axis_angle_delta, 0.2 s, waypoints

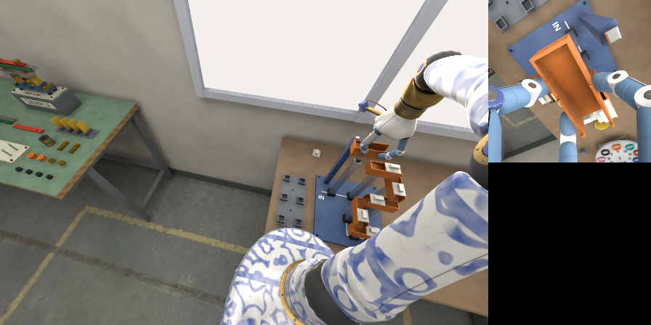R 464 -127 344, 0 0 -100, 50 -87 0, 43, tips 0 -28 145, 29 16 147, -24 12 145. Base. Camera 10 168 814, 55 13 -82, 24 -97 0

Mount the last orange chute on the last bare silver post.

position: 0.1 -0.4 -1.9; rotation: -0.80 -0.60 -0.03 0.2; gripper: 2.8; thumb: 0.0 0.4 -0.1; index: -1.2 -0.7 -0.4; middle: 0.7 0.1 -0.2
base: 0.0 0.0 0.0
